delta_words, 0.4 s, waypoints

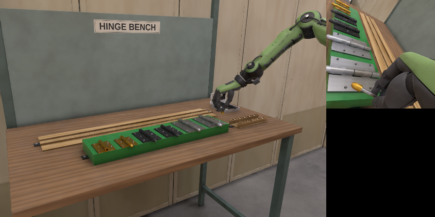R 271 343 1138, -16 99 0, -99 -16 4, 2, tips 15 38 124, 24 53 126, 7 55 125, -10 42 56. Base. Camera 431, 1 29 96, 100 -2 0

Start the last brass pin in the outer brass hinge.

R left 1 up 1 near 1 tipaway 0 close 2t502511497i498493497m500497499r500500500 B544502560
